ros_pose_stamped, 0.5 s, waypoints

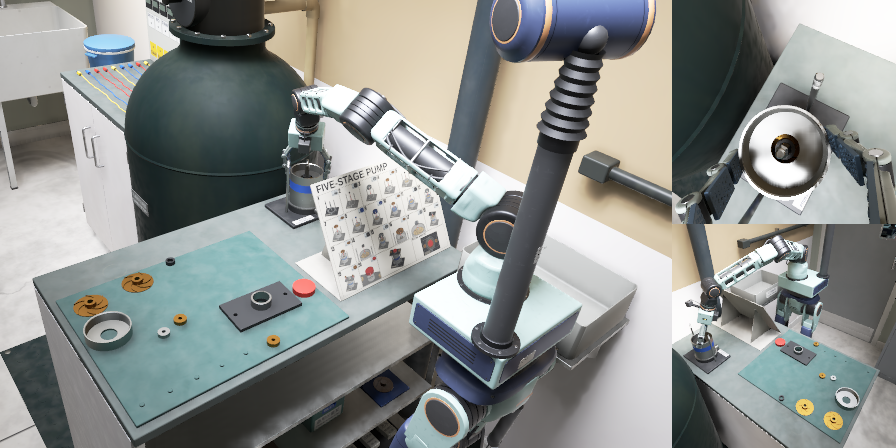R 750 -68 135, 24 -25 -94, -72 -69 0, 100. Base. Camera -464 913 974, 62 -57 -55, -64 -77 8
pose: {position: {x: 0.7499, y: -0.0681, z: 0.1348}, orientation: {x: 0.905, y: -0.387, z: 0.163, w: 0.068}}
gripper: {position: 0.0995}
base: {forward: 0.0000, left: 0.0000, turn_left: 0.000}

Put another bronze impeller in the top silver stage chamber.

pose: {position: {x: 0.7493, y: -0.0676, z: 0.1343}, orientation: {x: 0.905, y: -0.387, z: 0.163, w: 0.068}}
gripper: {position: 0.1117}
